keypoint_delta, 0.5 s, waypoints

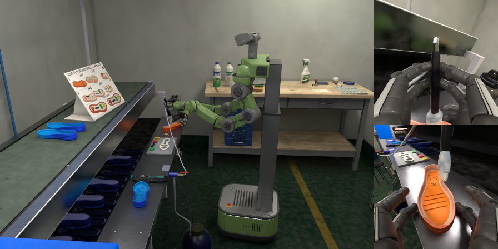R -92 838 2441, -55 35 -76, -81 0 59, 103, tips 18 -57 146, 18 62 147, -18 45 147, -18 -44 147. L -159 668 2387, -82 9 57, 54 -25 80, 9, tips 18 12 145, 18 -13 145, -18 -14 146, -18 13 145. Base. Camera 869, 0 33 94, 100 1 0

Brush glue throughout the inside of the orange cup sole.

R500499499497502504503501498t500500500i500499500m500498500r500501500 L471519462503504502510495517t500478488i500535480m500533481r500468481 B500500500
